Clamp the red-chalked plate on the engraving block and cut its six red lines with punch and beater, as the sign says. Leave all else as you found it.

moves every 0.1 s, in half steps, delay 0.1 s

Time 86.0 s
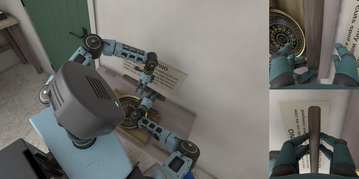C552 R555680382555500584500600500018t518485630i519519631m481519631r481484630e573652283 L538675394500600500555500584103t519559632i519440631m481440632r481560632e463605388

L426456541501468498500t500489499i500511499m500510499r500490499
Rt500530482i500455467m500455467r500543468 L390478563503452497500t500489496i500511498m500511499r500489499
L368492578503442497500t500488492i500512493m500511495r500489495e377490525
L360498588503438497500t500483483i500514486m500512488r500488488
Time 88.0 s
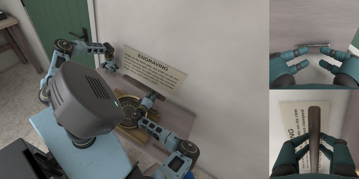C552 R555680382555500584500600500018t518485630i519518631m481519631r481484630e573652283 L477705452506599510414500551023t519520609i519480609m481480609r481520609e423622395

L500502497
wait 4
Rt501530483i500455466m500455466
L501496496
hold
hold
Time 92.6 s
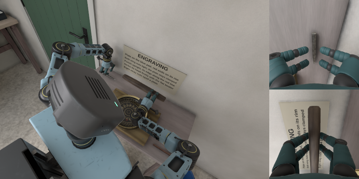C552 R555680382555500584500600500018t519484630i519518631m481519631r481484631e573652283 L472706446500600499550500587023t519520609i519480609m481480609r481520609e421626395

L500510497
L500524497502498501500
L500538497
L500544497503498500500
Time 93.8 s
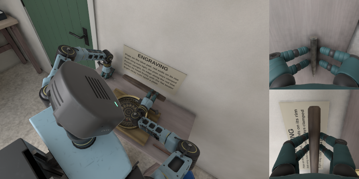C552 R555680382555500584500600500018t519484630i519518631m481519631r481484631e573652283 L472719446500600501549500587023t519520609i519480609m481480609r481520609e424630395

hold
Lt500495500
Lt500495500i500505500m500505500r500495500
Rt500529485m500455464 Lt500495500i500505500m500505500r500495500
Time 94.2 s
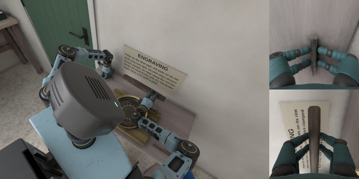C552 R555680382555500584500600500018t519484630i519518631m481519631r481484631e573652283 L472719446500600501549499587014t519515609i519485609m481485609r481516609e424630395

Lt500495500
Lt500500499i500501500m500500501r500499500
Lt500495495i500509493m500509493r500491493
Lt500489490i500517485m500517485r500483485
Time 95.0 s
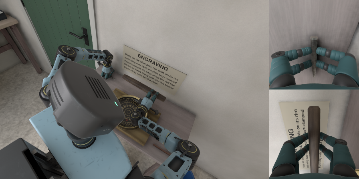C552 R555680382555500584500600500018t518484630i519518630m481518631r481484631e573652283 L472719446500600500549500587006t519511607i519489607m481489607r481511607e424631395

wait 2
R512488489502498501500 L498482493
R525476479502496501500 L498468490
R553454460502492501500 L502450481500504497500
R579434443502490501500e565440413 L514444473502510491500
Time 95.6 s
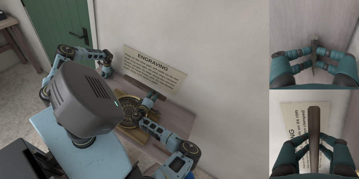C552 R557678381554500584500600500018t518484630i519518630m481518631r481484631e575651281 L472717446500600501549499587006t519511607i519489607m481489607r481511607e423630395

R602418428502488501500e570422384 L546450462503530477500
R615408418502486501500 L580464452507550462500
R620402415502484501500 L610474437511566448500
R623400411503482503500 L626474424516574439500
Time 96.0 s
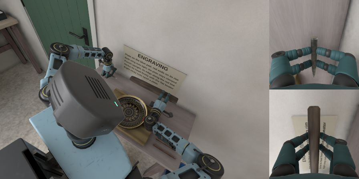C552 R572667371548501588500600499018t518484630i519518630m481518631r481484631e586640264 L479709441511599502560492580006t519511607i519489607m481489607r481511607e417627394

R623398411503482503500 L634464410521574432500e473510491
R621400410503484503500 L636452401526574429500e478508492
R615404415502486501500 L635438393533570424500e482512493
R607414422502486501500 L633428389537564422500e487516494
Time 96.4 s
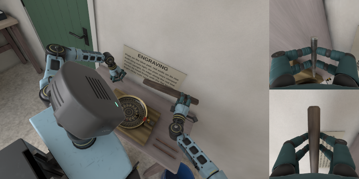C552 R592651357539501592499600500018t518484630i519518630m481518631r481484631e589629235 L502704428545589501579460546006t519511607i519489607m481489607r481511607e413628393

R583432438502490501500 L626414386542556419500e491520495
R558452457502492501500 L617404384547548417500
R530472475 L606394385555538416500
L596388387557528417500
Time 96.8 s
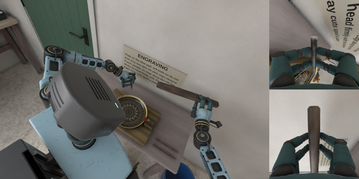C552 R608639347532500595499600500018t518484630i519518630m481518631r481484631e585625219 L524691410579561497561421506006t519511607i519489607m481489607r481511607e411631392

R504494495 L575400404554514430500
L554418423547502445500
L538434440542494457500
L531444448543488463500
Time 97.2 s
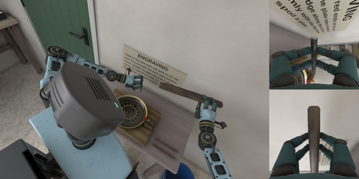C552 R609637346531500595499600500018t518484630i519518630m481518631r481484631e584625218 L539674394597526500525407473006t519511607i519489607m481489607r481511607e414631393

R497498497500500503500 L530446444556476466500
L528452440571462472500
L520470444583450490500t500488491m500519481
L510492449585444509500e624508505
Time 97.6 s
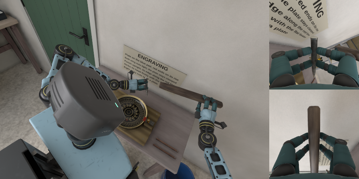C552 R609637346531500595498600500018t518484630i519518630m481518631r481484631e584625218 L545664386599503516511416447006t519511607i519489607m481489607r481511607e424630395

L499512453584442527500e635508495
L490522456583442541500
L481524459579444548500
R496496499 L479522462574450552500
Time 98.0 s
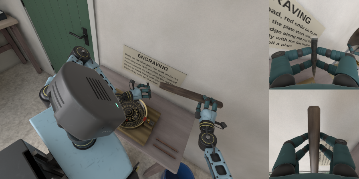C552 R610637346532501595498600500018t518484630i519518630m481518631r481484631e584625218 L546664379589498546539451422006t519511607i519489607m481489607r481511607e444631396

L480516468558460546500
L483510476542470537500
Rt500529485i500455464m500455463r500543470 L488504486525482520500
hold
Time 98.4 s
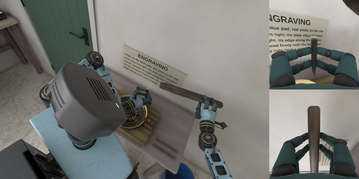C552 R610637345531500595498600500018t518484630i519518630m481518631r481484631e584625218 L543668373575500566566494425006t519511607i519489607m481489607r481511607e461633392

hold
hold
hold
hold
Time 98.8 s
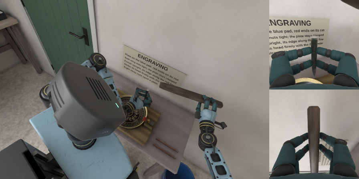C552 R610637345531500595498600500018t518484631i519518630m481518631r481484631e584625218 L542668373572500569569500428006t519511607i519489607m481489607r481511607e463634390

hold
R494496501 L496498502
L495500503
hold
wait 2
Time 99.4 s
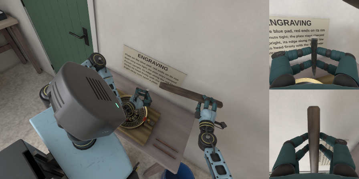C552 R609637346531500595498600500018t518484631i519518630m481518631r481484631e584625218 L542668373572500569569500428006t519511607i519489607m481489607r481511607e463634391

hold
B495500500
B483500500
L493496497500500500500 B468500500
L489492491 B455500500
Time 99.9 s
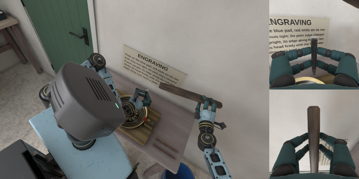C552 R608638345531501595498600500018t518484631i519518630m481518631r481484631e582625215 L541669372572500569569500428006t519511607i519489607m481489607r481511607e461634388

R486490492 B448500500
B447500500
B453500500
B464500500
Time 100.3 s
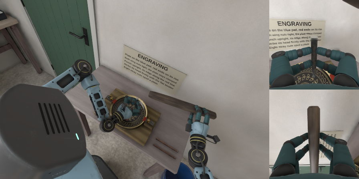C552 R592636327531500595498600501018t518484631i519518630m481518630r481484631e567625200 L524667355572499569569500428006t519511607i519489607m481489607r481511607e446633373

B479500500
hold
Lt500488492i500520480m500520480
hold
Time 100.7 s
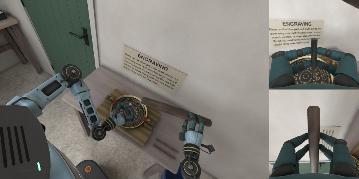C552 R584637320531500595498600500018t518484631i519518630m481518630r481484631e560625193 L517668347572499569569500428006t519511607i519489607m481489607r481511607e439633365

hold
hold
hold
hold
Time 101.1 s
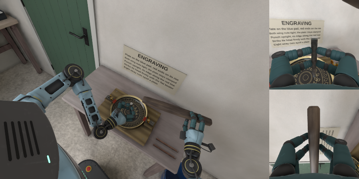C552 R585637321531501595498600500018t518484631i519518630m481518630r481484631e560625193 L518668348572500569569500428006t519511607i519489607m481489607r481511607e439633366

hold
hold
hold
hold
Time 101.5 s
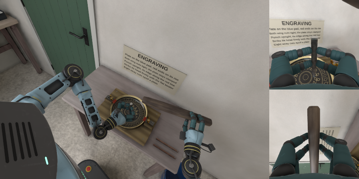C552 R585637321531501595498600500018t518484631i519518630m481518630r481484631e560625193 L518668348572500569569500428006t519511607i519489607m481489607r481511607e439633365

R485502503 L496514499
R470510509 L497534500
R447524519500500500500 L496560502
R425534527 L496576502
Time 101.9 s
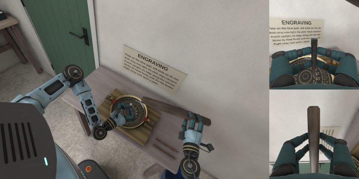C552 R584638321531500595498600500018t518484631i519518630m481518630r481484631e560625193 L518670348572500569569500428006t519511607i519489607m481489607r481511607e439635365

R412540532501500498500 L494576501
R408540531 L496562499
R422534527 L496540499
R441524519 L496518499
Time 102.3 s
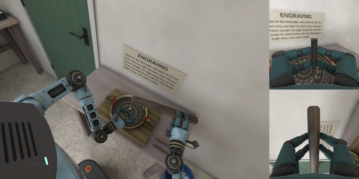C552 R571644326532500595499600500018t518484631i519518630m481518630r481484631e563627199 L518682348572499569569500428006t519511607i519489607m481489607r481511607e441642363

R466514511
hold
hold
R496498499
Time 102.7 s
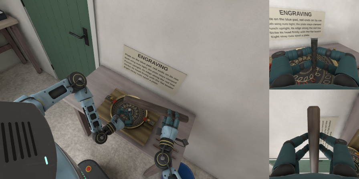C552 R564648328532500595500600501018t518484631i519518630m481518630r481484631e564629204 L518685348572500569569500428006t519511607i519489607m481489607r481511607e441643362

hold
R496498499500500500500
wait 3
L497502500
L497508500
L497510500
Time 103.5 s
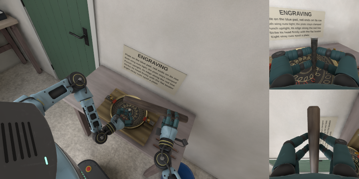C552 R564648328532500595500600500018t518484631i519518630m481518630r481484631e564629204 L518685348572500569569500428006t519511607i519489607m481489607r481511607e441643362

L497510500502500501500
R497496500 L496508499
hold
hold
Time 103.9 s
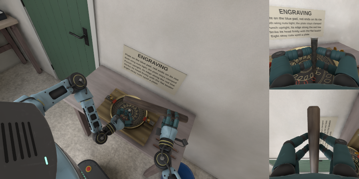C552 R564648328532500595500600500018t518484631i519518630m481518630r481484631e564629204 L518687348572500569569501428006t519511607i519489607m481489607r481511607e441644362

L498500499
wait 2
R502642501482502455500e506542543
R498738499472500423500e505578576
R496610499486500466500e503536531
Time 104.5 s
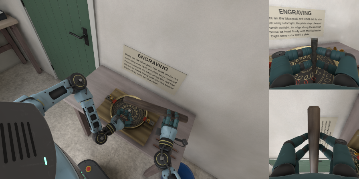C552 R564652328532500595505600498018t518484631i519518630m481518630r481483631e564630206 L517687348572500569569501428006t519511607i519489607m481489607r481511607e442644362

R490394497514498534500m500457465r500545468e497468469 L499500502
R487320494519496553500i500455465m500464471r500552464e495438449
R484364495i500458468m500461469r500550463
R485444496 L494494498
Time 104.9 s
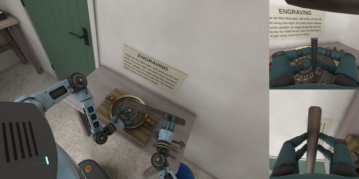C552 R564655328533500594506600498018t519482631i519516629m481514628r481479633e564630206 L518687348572500569569501428006t519511607i519489607m481489607r481511607e442644362

R488482498 L491492498
R490494497 L490496497
R491496495502500501500 L490502497
R493496497 L493504497
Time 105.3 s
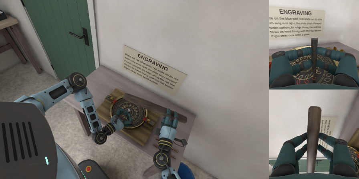C552 R563648328531500595500600499018t519483631i519517629m481514628r481479633e564628204 L517686348572500569569501428006t519511607i519489607m481489607r481511607e441644362

Rt500531483m500461470r500550462
hold
L497502500
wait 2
R502642501484502456500m500462471r500550461
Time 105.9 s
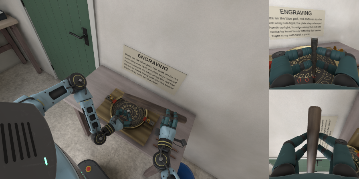C552 R562648328531500595500600500018t519483631i519517629m481514628r481479633e564628204 L516687348572500569569501428006t519511607i519489607m481489607r481511607e441644362

R502738501473502425500e505586573
R498612499488500467500e503538531
R490394497514498534500e497462472
R487320494519496553500t499528485i500455467m500465474r500552462e495436449
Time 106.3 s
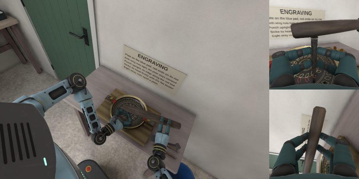C552 R563671328533500594523597492018t520485631i519519630m481512628r481476633e565636211 L516687348572500569569501428006t519511607i519489607m481489607r481511607e441644362

R484364497m500460471e495458465 L496500499
R483444502504498511500e499482494 L497494500501504498500
R484484510500500497500e503496515 L497490503501510498500
R479498514498500493500 L492490507500526497500e456478526
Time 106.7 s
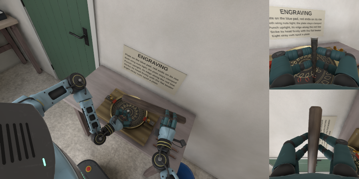C552 R562648328532500595501600499018t519484631i519518629m481516629r481481632e564628204 L516687348573500569569501427006t519511608i519489607m481489607r481511607e441644362

R477500512499500492500 L482492509498542499500e427468536
R480500509 L478496508500554500500e399466542
L478500508500556500500e391470536
L482506506500542500500e410488522
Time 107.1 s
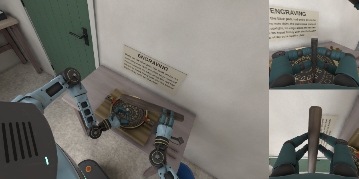C552 R559648330532500595506600498018t519484631i519518629m481516629r481481632e565628208 L515685349585499553553501415006t519511608i519489607m481489607r481511607e431639367

L487508503500526500500e440500511
L493508499
hold
Lt500487491m500519480r500481481
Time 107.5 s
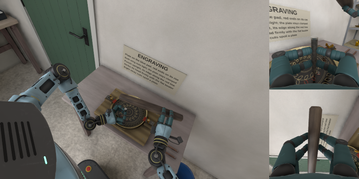C552 R558649330532500595506600498018t519484631i519518629m481516629r481481632e565628208 L513687349593499537537500407006t519511608i519489607m481489607r481511607e419638370

hold
Ri500456468m500460472r500548462
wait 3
R503640500484502456500
R501738498472500423500e499586574
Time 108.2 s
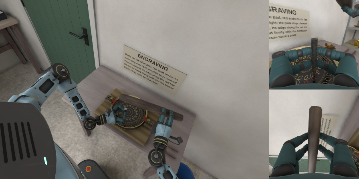C552 R558649330532500595506600498018t519484631i519518629m481516629r481481632e565628208 L513687349593499536536501407006t519511608i519489607m481489607r481511607e419638370

R497612497486500466500e501540531
R491394495511498534500m500461474r500549462e498460470
R488320496519496553500m500468477r500554460
R487366494514496537500i500455466m500461473r500550459 L496500499
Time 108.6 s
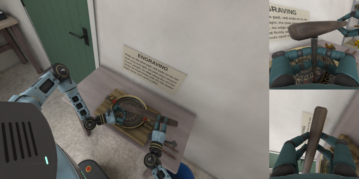C552 R560665331533500594521597492018t519485631i519519630m481515629r481480632e565634213 L513687349593499536536500407006t519511608i519489607m481489607r481511607e419638370

R484444497 L493496499e489504501
R487480500 L492492501e482506501
R487492500 L490496500e477512500
R488494498501500498500 L490502500e483512499
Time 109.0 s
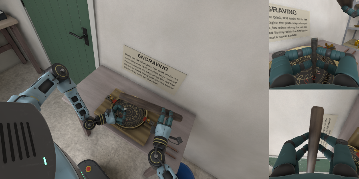C552 R558649330532500595505600498018t519485630i519519630m481516629r481481632e565628208 L512687349593500536536500407006t519511608i519489607m481489607r481511607e418639370

Le491510498
R497496497
hold
L498502499
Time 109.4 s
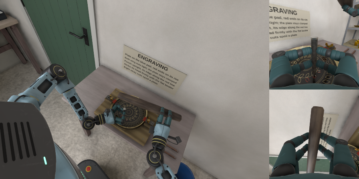C552 R556648330532500595507600498018t519485630i519519630m481516629r481481632e565628209 L511687349593499536536500407006t519511608i519489607m481489607r481511607e415640370

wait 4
R500500500
hold
hold
R498498499
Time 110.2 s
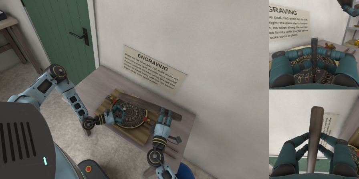C552 R557648330532500595507600498018t519485630i519519630m481516629r481481632e565628209 L511687349593499536536501407006t519511608i519489607m481489607r481511607e415640370

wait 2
R503640500484502456500e503548538
R503738500472500423500e499584574
R497612497486500466500m501461474e502536530
R491394495514498534500e499460469
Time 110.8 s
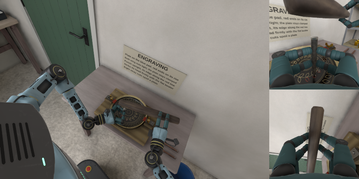C552 R558665331533500594525596491018t519485630i519520630m481515629r481480632e565634214 L511687349593499536536501407006t519511608i519489607m481489607r481511607e415640370

R487320494519496553500t498525487i501452467m501467478r500553459e499434448
R485366496514496537500t499526486i501453465m501460472r501549458e498456465 L496500499
R486444504 L497496500500502500500
R489482514 L497490503500510500500e473496501
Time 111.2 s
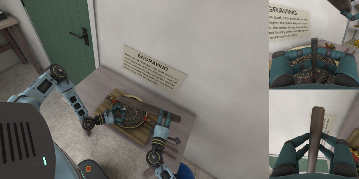C552 R557650330532500595508600497018t518486630i519520630m481517630r481482631e565629209 L511687349593499536536501407006t519511608i519489607m481489607r481511607e415640370

R486492520 L494488508501526498500e442490502
R482496519501500498500 L490490510501544498500e416488499
R484496513 L484496513501554498500e411488495
L483502515502556501500t500487490i500519481m500519481e424490493
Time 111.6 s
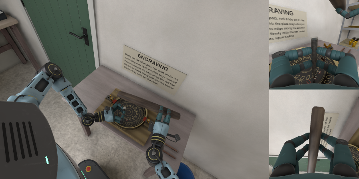C552 R555648333531500595506600498018t518486630i519520630m481517630r481482631e566628212 L511685350597499525525500403006t519511608i519489607m481489607r481511607e408639370

L486510512500542503500e449496493
L491514508502524504500e474504494
hold
L497506500502504501500
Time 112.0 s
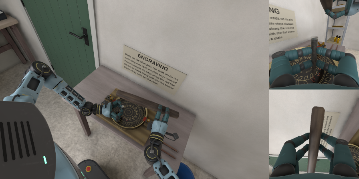C552 R554648334532500595507600498018t518486630i519520630m481517630r481482631e566628214 L509686351600499500500501400006t519511608i519489607m481489607r481511607e398638369

L498502499500502500500
hold
L498502499
hold
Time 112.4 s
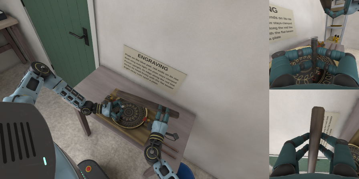C552 R554648334532500595507600498018t518486630i519520630m481517630r481482631e566628214 L509687351600499498498501400006t519511608i519489607m481489607r481511607e397638368

hold
R503642500484502456500e499552540
R500740500472500423500e493590569
R497612497486500466500e499538530
R493394497512498533500t500525487i501453466m501460472r501548459e501464470
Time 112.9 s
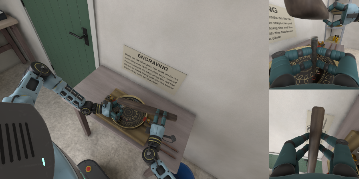C552 R555665334533500594525596491018t518487630i519521630m481516630r481481631e566634218 L509687351600499498498501400006t519511608i519489607m481489607r481511607e397639368

R489322494519496553500t498523488m501466477e502434453
R487366494514496537500t499525487i501452464m501460472r501548458
R486442499 L494496501
R487480503502500501500 L493492502
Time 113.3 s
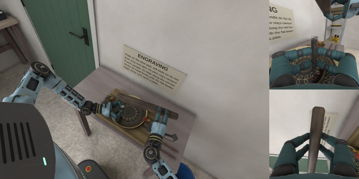C552 R554650334532500595509600497018t518486630i519520630m481517630r481482630e566629214 L509687351600499498498501400006t519511608i519489607m481489607r481511607e397639369

R490492502500500497500 L490496502e484504495
L492502501e487510494
Rm501458471r501547459
hold
